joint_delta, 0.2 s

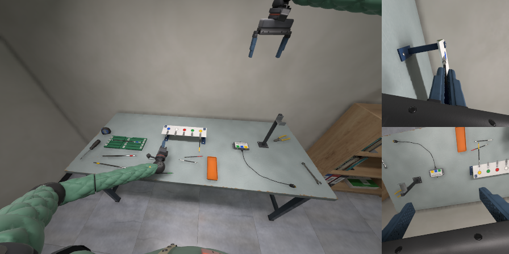R joints 124 47 -107 92 -67 97 -136, 800 -297 742, 0 0 -100, 0 100 0, 110. L joints 33 45 -76 96 -60 -61 4, 800 246 120, 100 3 4, -2 -39 92, 5. Torso joints 914. Camera 149 4 880, 74 3 -67, 4 -100 0

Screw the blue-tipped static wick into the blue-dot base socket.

L534507448492478489242495
